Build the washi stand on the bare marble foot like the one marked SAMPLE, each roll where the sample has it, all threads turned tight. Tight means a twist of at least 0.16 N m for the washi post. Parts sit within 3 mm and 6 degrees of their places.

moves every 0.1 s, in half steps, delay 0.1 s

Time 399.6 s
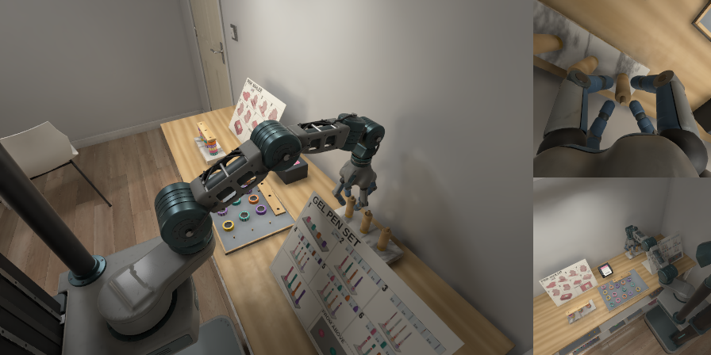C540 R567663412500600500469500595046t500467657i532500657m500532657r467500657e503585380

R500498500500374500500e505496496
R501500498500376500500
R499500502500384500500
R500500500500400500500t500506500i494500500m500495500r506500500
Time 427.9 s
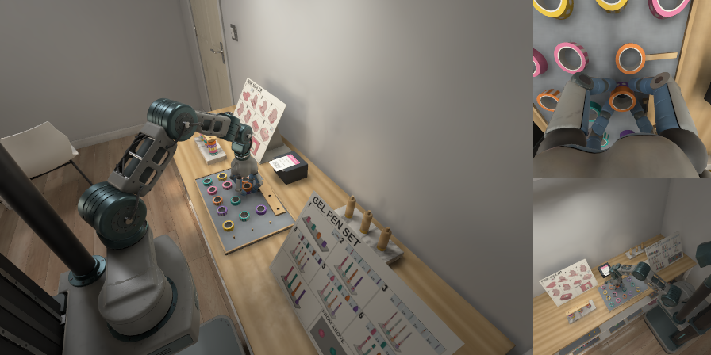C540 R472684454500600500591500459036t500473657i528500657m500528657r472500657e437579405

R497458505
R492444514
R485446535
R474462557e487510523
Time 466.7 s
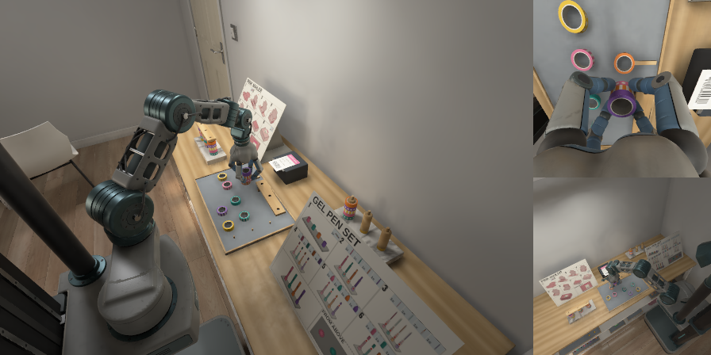C540 R472671456500600501594500465036t500472657i528500656m500527656r473500656e438573404

R502500388497506501500
R501500390
R500500392498504499500
R502500393498504499500
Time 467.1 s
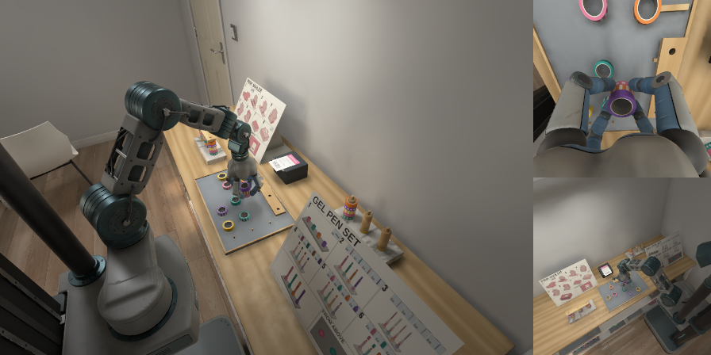C540 R473671433500600501593500462036t500472657i528500656m500527656r473500656e435563392

R501500406497504501500
R502500425497504501500
R500500452
R501500475
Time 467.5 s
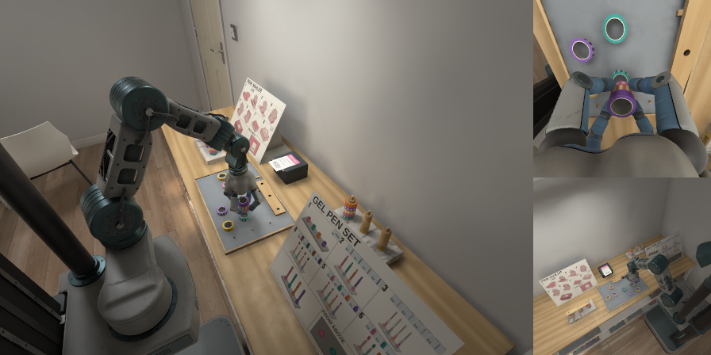C540 R473671417500600501592500460036t500472657i528500656m500527656r473500656e432557382

R500500491
hold
hold
hold
hold
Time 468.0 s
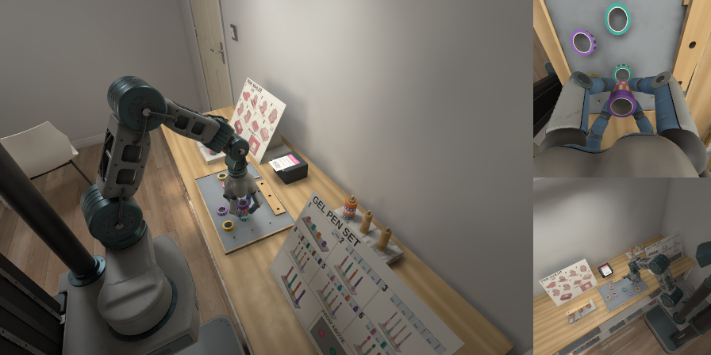C540 R473671413500600500592500460036t500472657i528500656m500527656r473500656e432557380

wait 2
R500502504
R496506511500496500500
R495514518500494500500
R494520519500492500500e501518514
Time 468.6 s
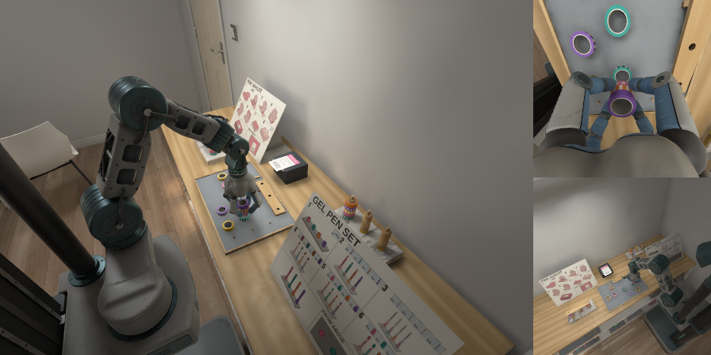C540 R473672414500600500592500461036t500472657i528500656m500527656r473500656e432557381

R495528513
R497534505
R499530502
R500518500t500504499i493500498m500494499r507500498
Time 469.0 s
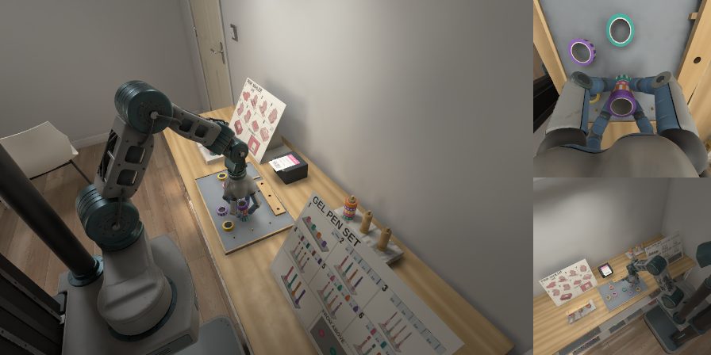C540 R471677417500600500593500464036t500472657i528500656m500527656r473500656e434561384

R498508499t500501499i498500499m500498499r502500499
Rt500499500i501500500m500501500r499500500
Rt500497500i503500500m500503500r497500500
Rt500495500i505500500m500505500r495500500
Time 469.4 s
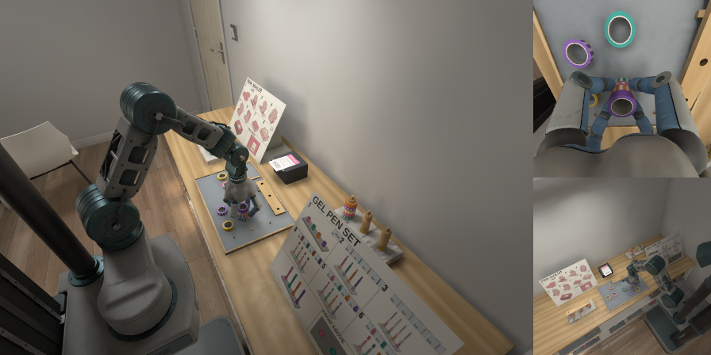C540 R471680417500600500593500464037t500472657i528500657m500528657r472500657e435562385

Rt500493500i507500500m500507500r493500500
Rt500495501i505500501
Rm500504501r496500501
Ri502500501
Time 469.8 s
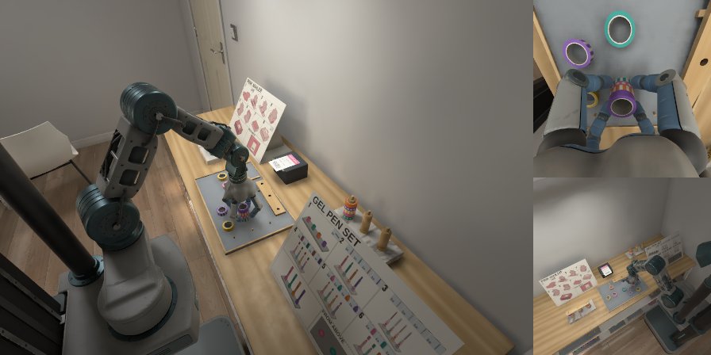C540 R471680417500600500593500464051t500465657i535500657m500535657r465500657e435562385

Ri501500500
R502502501
R502508501
R500514500
R498518499
